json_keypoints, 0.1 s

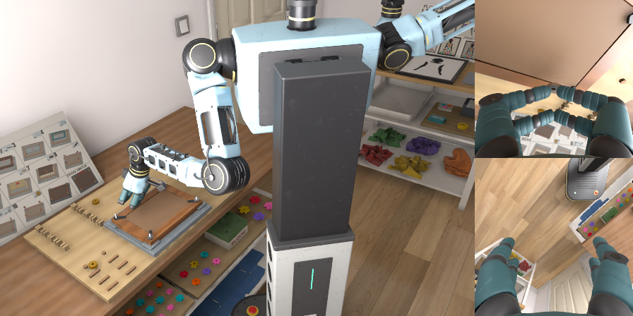R 341 -370 425, 0 0 -100, 0 100 0, 112, tips 19 -66 131, 19 66 131, -19 66 131, -19 -66 131. L 161 490 89, 14 31 -94, -92 39 -1, 6, tips 19 11 109, 19 -12 109, -19 -6 108, -19 6 108. Base. Camera -881 272 904, 83 -10 -55, -14 -99 -4
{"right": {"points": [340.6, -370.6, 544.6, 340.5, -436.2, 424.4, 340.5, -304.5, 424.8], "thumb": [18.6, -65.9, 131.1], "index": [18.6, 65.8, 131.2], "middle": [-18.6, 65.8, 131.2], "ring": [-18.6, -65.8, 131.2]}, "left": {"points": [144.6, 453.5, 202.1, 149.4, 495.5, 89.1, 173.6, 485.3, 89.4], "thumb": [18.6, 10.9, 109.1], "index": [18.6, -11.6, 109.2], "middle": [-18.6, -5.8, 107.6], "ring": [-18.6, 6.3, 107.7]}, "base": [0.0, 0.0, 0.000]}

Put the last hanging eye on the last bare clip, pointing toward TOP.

{"right": {"points": [340.7, -370.3, 544.5, 340.5, -436.0, 424.5, 340.5, -304.3, 424.6], "thumb": [18.6, -65.8, 131.2], "index": [18.6, 65.7, 131.2], "middle": [-18.6, 65.7, 131.2], "ring": [-18.6, -65.7, 131.2]}, "left": {"points": [142.3, 499.6, 202.2, 127.9, 539.5, 89.5, 147.7, 541.7, 89.5], "thumb": [18.6, 7.8, 107.0], "index": [18.6, -4.6, 104.2], "middle": [-18.6, -2.7, 105.5], "ring": [-18.6, 3.3, 105.7]}, "base": [-0.1, 0.1, 0.000]}
